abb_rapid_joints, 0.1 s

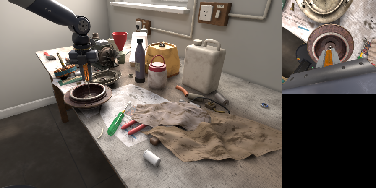R joints -5 51 72 0 57 127, 588 49 123, 0 0 -100, 85 -52 0, 19. Torso joints 505. Base. Camera 356 -702 461, 50 71 -49, 82 -57 0
MoveAbsJ [-5.3,50.9,71.8,0.0,57.5,126.8], vmax, fine, tool0;
g_MoveTo 19.1;
Set_torso [505.1];
Set_base [0.0,0.0,0.0];

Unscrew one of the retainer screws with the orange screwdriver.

MoveAbsJ [-5.5,51.2,71.9,-0.1,57.1,97.2], vmax, fine, tool0;
g_MoveTo 0.3;
